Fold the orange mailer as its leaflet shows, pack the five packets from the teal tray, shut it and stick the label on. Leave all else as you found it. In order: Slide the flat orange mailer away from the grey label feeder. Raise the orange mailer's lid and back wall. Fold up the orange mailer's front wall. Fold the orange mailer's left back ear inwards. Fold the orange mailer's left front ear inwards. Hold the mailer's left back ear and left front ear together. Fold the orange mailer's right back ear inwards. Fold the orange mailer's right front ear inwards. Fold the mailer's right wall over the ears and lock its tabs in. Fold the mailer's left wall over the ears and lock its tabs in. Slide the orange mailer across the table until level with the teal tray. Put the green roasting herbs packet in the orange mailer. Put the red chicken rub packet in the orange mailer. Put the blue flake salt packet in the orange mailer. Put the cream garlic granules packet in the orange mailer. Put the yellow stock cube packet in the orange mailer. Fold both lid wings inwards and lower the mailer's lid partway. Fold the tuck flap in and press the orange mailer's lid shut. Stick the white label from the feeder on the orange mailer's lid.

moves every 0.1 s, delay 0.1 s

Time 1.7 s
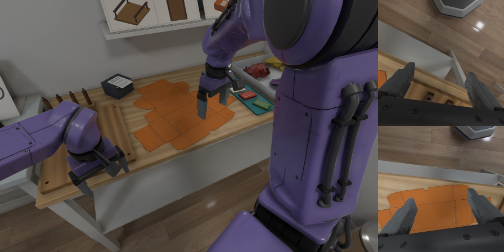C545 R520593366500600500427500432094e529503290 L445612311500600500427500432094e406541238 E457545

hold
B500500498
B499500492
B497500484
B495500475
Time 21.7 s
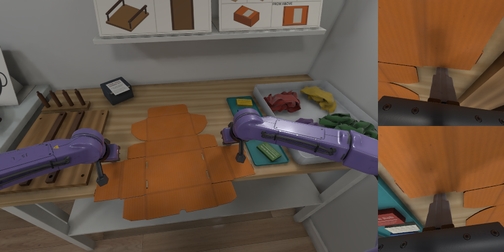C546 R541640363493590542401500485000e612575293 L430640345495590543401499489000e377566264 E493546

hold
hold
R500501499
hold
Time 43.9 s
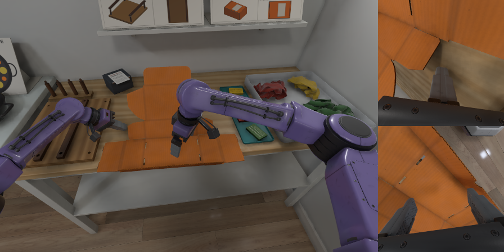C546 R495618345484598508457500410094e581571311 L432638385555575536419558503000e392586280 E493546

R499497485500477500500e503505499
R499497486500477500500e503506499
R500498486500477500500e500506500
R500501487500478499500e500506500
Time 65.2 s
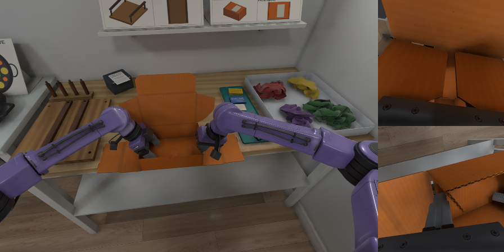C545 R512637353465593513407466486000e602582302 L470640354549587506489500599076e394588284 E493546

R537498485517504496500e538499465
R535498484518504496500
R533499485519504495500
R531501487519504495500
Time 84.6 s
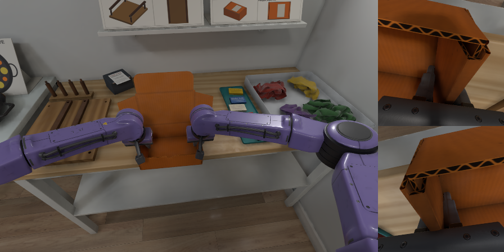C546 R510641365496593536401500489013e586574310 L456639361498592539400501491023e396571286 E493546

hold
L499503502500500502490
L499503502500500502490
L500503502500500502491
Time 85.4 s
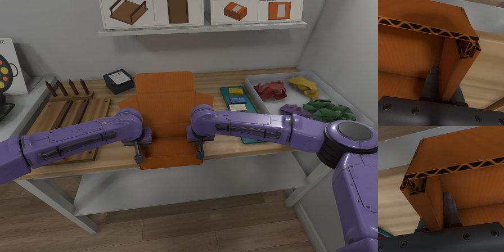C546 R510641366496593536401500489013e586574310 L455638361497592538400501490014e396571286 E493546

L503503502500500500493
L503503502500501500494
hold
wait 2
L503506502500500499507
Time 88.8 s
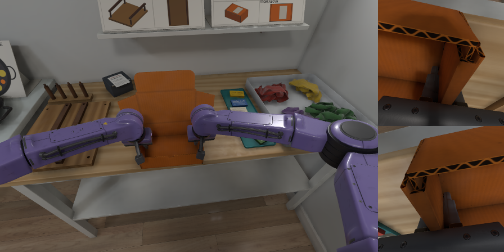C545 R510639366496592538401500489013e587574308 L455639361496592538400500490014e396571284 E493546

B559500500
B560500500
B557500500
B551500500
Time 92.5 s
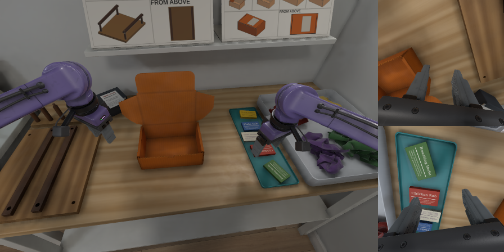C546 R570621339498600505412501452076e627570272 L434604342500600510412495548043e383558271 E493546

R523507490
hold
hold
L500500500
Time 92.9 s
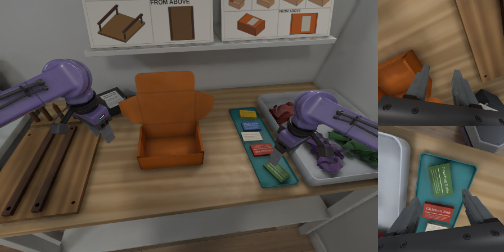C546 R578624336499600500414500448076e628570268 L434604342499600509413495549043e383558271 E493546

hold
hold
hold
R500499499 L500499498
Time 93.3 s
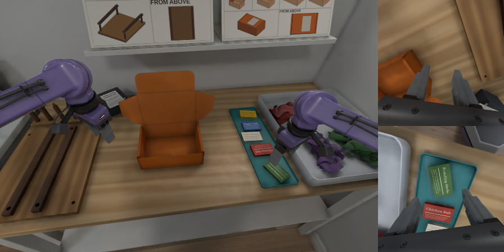C546 R578624336500600500414500448076e628570268 L434604342499600509413495549043e383558271 E493546

R500498498 L500498497
L501497496
hold
hold
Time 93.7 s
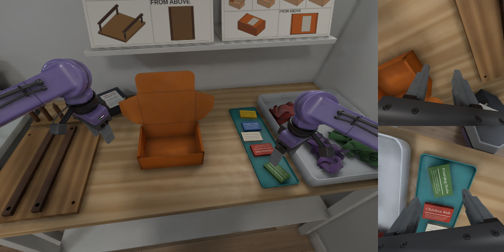C546 R578623335500600500414500448076e629570268 L435603341499600509413495549043e383557271 E493546

L500500500
hold
hold
R502516496500500499488e501509497
R503532493500501499500
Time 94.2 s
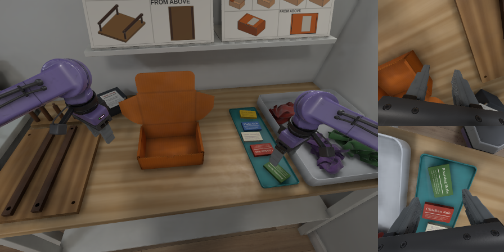C546 R579623335500600500414500448076e629570268 L435603341499600509413495549043e383557271 E493546

R503541492
R502537495
R501531497
R500525498
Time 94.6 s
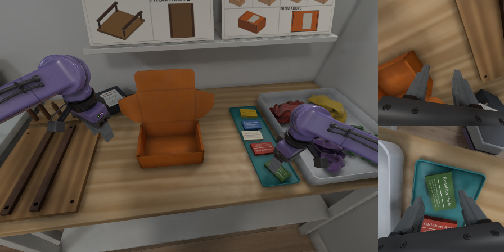C546 R579634333500600500414500449064e629572266 L435601341499600509413495549043e383556271 E493546

R500516499
hold
R500503500
R500501500500500500473
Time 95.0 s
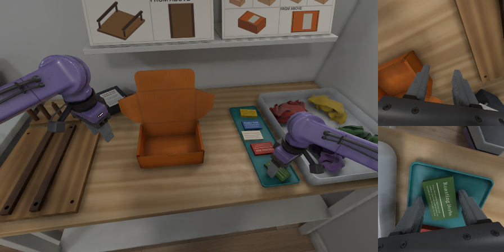C546 R580639333501600500414500449064e629573266 L435601341499600509413495549043e383557271 E493546

hold
hold
hold
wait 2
R494479503500501500500
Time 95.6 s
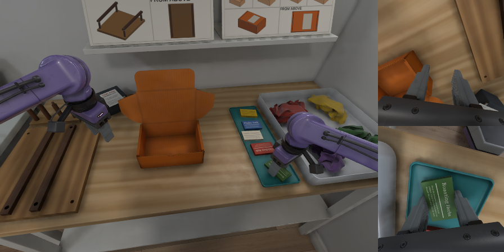C546 R580640333500600500414500449048e629573266 L435601341499600509413495549043e383557271 E493546

R486460507500503500500
R470455515500506500500
R456465522500509500500
R445475528500510500500e471487551
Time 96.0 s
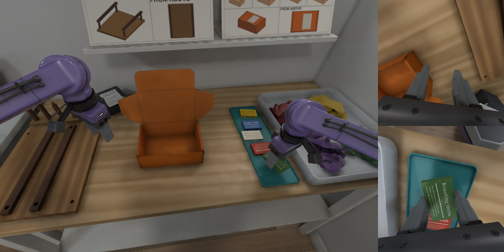C546 R573628336500600500412500453048e628571270 L435601341499600509413495549043e383557271 E493546

R441479530500511500500e466489552
R440479530500511500500
R440480529500512501500
R439481528501512501500
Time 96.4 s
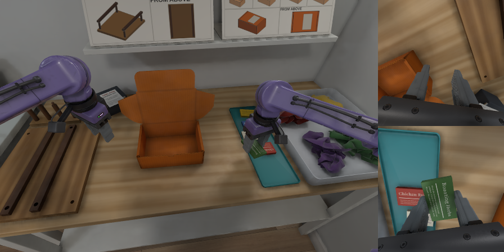C546 R554621346501600499406501465048e617567287 L435602341499600509413495549043e383557271 E493546

R438482526501511501500e452487538
R435485521501510500500e448488535
R433488516501508500500e447489530
R432492510501507500500e445489526
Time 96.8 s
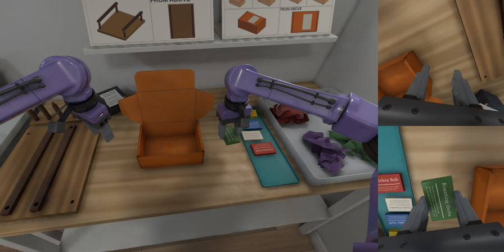C546 R533615354501600499403501477048e600561301 L435602341499600509413495549043e383557271 E493546

R431495505501506501500e445493522
R430498500501505501500e444494518
R430500498501504501500e444497514
R430501496501504501500e441499511
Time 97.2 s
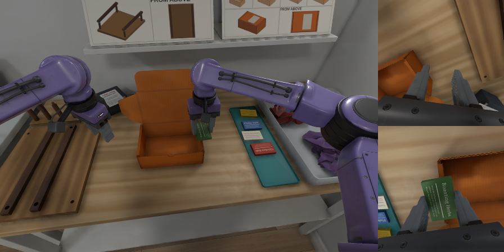C546 R509614356501600499401501484048e581558310 L435601341499600509413495549043e383557271 E493546

R430502496500504501500e438502507
R431503496500504501500e435503503
R433507496501503501500e438506498
R446524497501503501500e448513497
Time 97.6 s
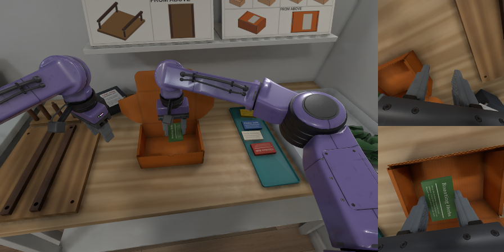C546 R486614355501600499401501488048e560558312 L435601341499600509413495549043e383557271 E493546

R461542497e462523498
R480556499e480529500
R492560500e492531501
R499551501e498525501
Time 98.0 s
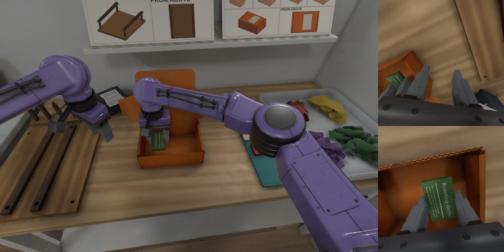C546 R473628354501600499400501491048e545564312 L435601341499600509413495549043e383557271 E493546

R501538501501500500514e498521501
R501521501501500500512e500511500
hold
hold
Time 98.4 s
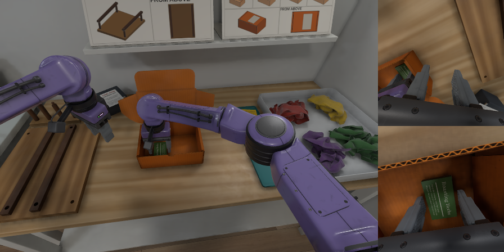C546 R473640354501600500400501491060e544572312 L435601341499600509413495549043e383557271 E493546

R501497500
R500478500 L500500500
R500457500
R502441500e505471499
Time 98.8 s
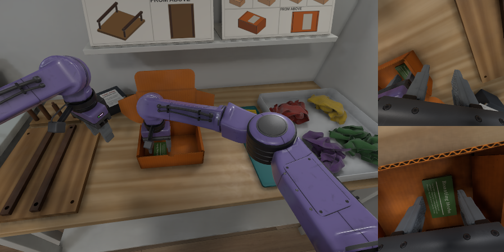C546 R473636354501600500400501491060e544571312 L435602341499600509413495549043e383557271 E493546

R508438500500500500533e510471499
R524449501e526476501
R542465502e542481503
R557481503e555488503
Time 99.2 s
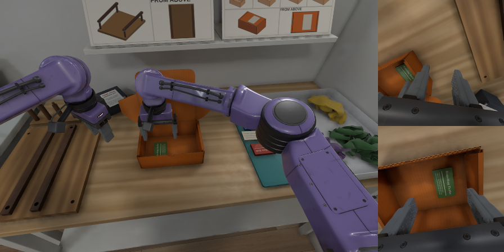C546 R477617355500600501400500491093e548561312 L435602341499600509413495549043e383557271 E493546

R564491504499500500500e560493500
R567497504e560497497
R567500503e559499493
R567501503e557500489
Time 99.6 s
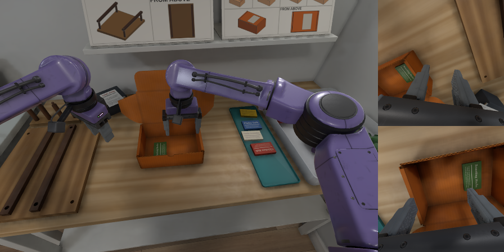C546 R498614356500600501400500490093e567558312 L434601341499600509413495549043e383557271 E493546

R568501503e555503486
R568502504e551505484
R568503504499499499500e549506481
R568505503e546507479
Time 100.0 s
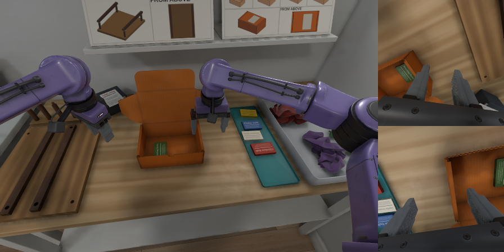C546 R520614357500600501400500490093e586558308 L435601341499600509413495549043e383557271 E493546

R567507503e544509477
R567510503e541511476
R567512503e538512475
R567513503500499499500e534512475
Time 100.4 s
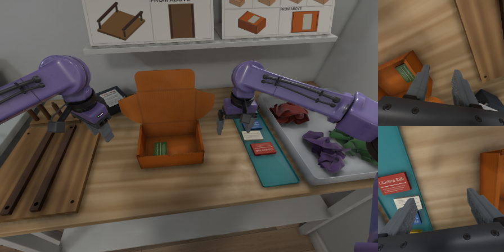C546 R543616358500600500401500489093e602561300 L435601341499600509413495549043e383557271 E493546

R566513503e531513475
R565513503500499500500
R561512502500499500500
R544509502
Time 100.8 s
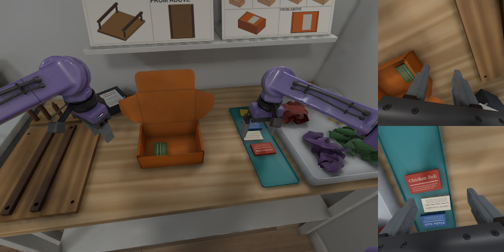C546 R565621359500600500401500488093e613566292 L435602341499600509413495549043e383557271 E493546

hold
hold
hold
R500500500
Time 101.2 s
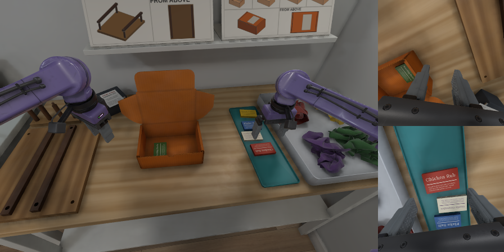C546 R574623360500600500401500488093e617567287 L435602341499600509413495549043e383557271 E493546

hold
R501508497
R500523493
R500535490
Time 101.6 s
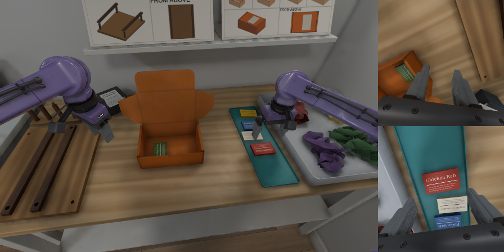C546 R574624359500600500401500488093e617567287 L434602341499600509413495549043e383557271 E493546

R500538491
R501534494
R500528497e501511500
R500521498
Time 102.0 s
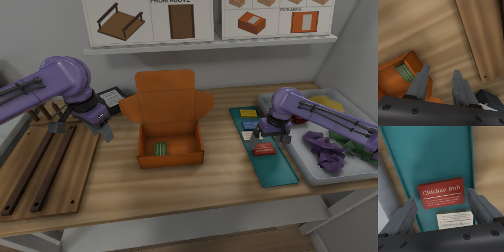C546 R574637356500600500401500488093e618571286 L434602341499600509413495549043e383557271 E493546

R500511500500500500500
R500504500
hold
R500500500500500500476
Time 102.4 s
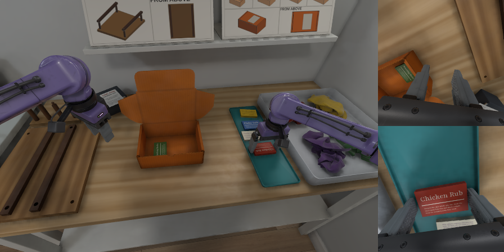C546 R574640356500600500401500488093e618572286 L435601341499600509413495549043e383557271 E493546

hold
R500500500
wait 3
R494479500
R487460500
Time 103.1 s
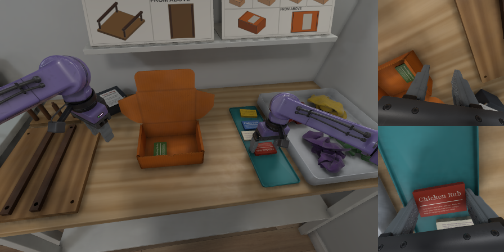C546 R574640356500600500401500488084e618572286 L435601341499600509413495549043e383557271 E493546

R469453501
R454461500e481487521
R442471501
R438475502499501500500
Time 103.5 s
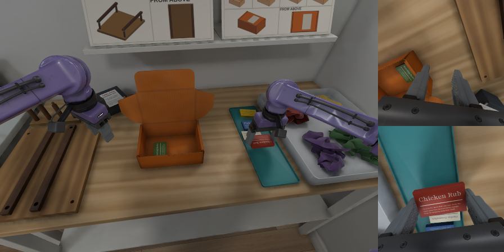C546 R566627357500600500401500488084e615567289 L434601341499600509413495549043e383557271 E493546

R436477502
R436478501500501500500e463486527
R435480500e460488526
R434483499e459489523
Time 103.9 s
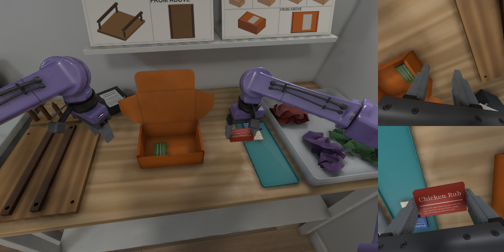C546 R544619357501600499401501489084e604563299 L435602341499600509413495549043e383557271 E493546

R433488498500501501500e455489522
R433493498e453493520
R433496497e450494518
R432498497e446496516
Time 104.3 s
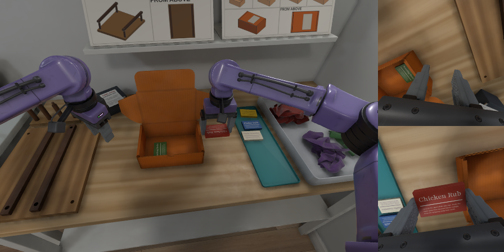C546 R519614357501600499401501490084e584558309 L435601341499600509413495549043e383557271 E493546

R432500496e444498513
R432501496e442499509
R432502496e440501505
R435505496e439505502
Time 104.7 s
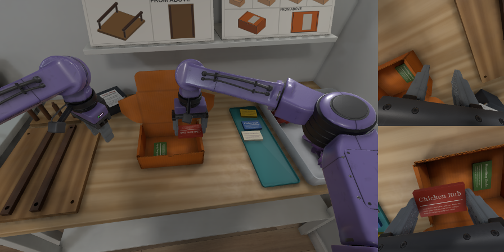C546 R499614356501600499401501490084e569558312 L435602341499600509413495549043e383557271 E493546

R444518497e447513500
R456534498e458520499
R473549499e474526500
R488555500e489529501
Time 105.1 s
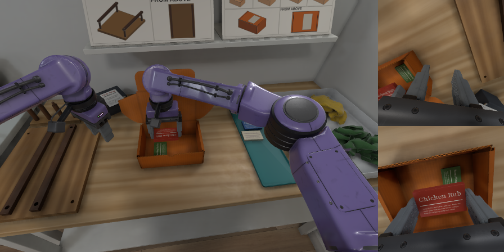C546 R479619355501600499401501490084e551561312 L435601341499600509413495549043e383557271 E493546

R497548501
R501535500501500500514
R501520500501500500509
hold
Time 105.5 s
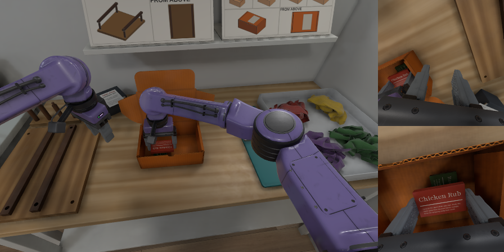C546 R475635355501600499401500490093e547569312 L435602341499600509413495549043e383557271 E493546

hold
R501497500
R501478500
R502456500500500500483e505479499
